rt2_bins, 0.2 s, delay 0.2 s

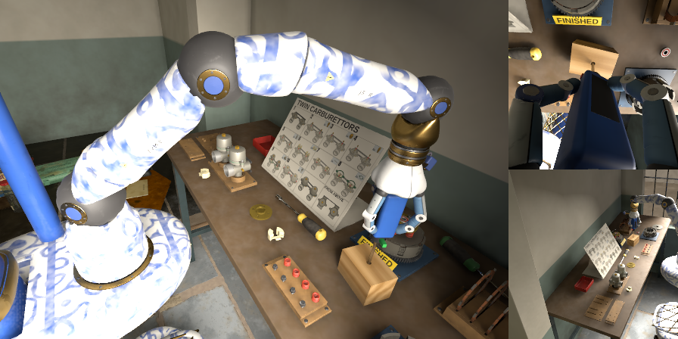R 548 -284 1032, 0 0 -100, -50 -86 0, 40, tips 0 -26 144, 25 14 145, -26 14 145. Base. Camera 103 -505 1410, 45 73 -52, 86 -51 2

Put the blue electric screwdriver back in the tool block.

0 128 128 115 128 128 128 209 128 128 128 128 128 128 128 128 128 128 128 128
